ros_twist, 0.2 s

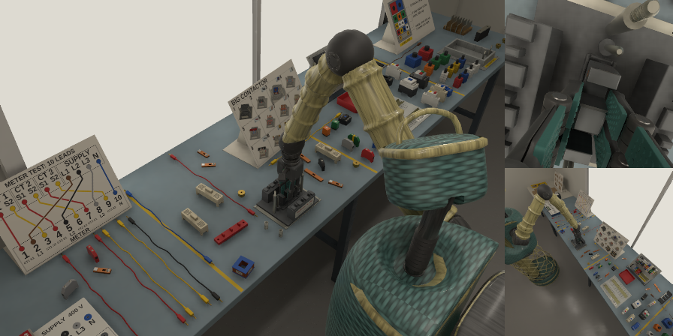R 645 -329 66, 0 0 -100, 100 1 0, 24. Base. Camera -121 662 1298, 51 -54 -67, -72 -69 0

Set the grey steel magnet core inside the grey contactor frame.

twist: {linear: {x: 0.000, y: 0.000, z: -0.050}, angular: {x: 0.00, y: 0.00, z: 0.00}}
gripper: {position: 0.015}
cmd_vel: {linear: {x: 0.000, y: 0.000}, angular: {z: 0.00}}
